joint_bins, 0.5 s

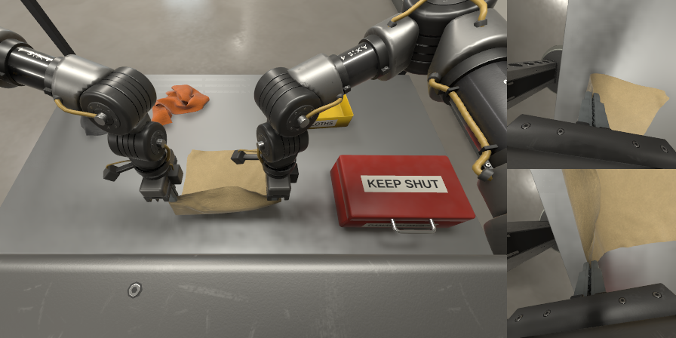R joints 93 4 -109 121 -70 -2 114, 343 -51 132, -11 0 -99, 99 2 -11, 2. L joints 95 29 -115 135 -69 -7 -76, 338 204 132, -11 0 -99, 99 2 -11, 2. Torso joints 797. Base. Head 0 61. Camera 116 -1 674, 48 0 -87, 0 -100 0

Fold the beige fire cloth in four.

104 122 115 135 132 104 140 0 102 119 115 131 134 101 135 0 129 128 128 128 128 128
